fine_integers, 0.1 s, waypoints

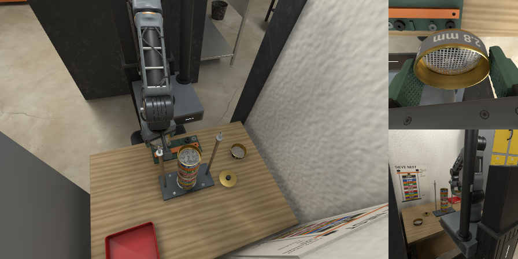R 333 -55 252, -18 -4 -98, 20 -98 1, 81. Base. Camera 689 -90 807, -52 25 -82, 33 94 8
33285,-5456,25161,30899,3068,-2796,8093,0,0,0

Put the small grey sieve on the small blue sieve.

34513,-3730,27523,30899,3323,-2855,7138,-1,1,8
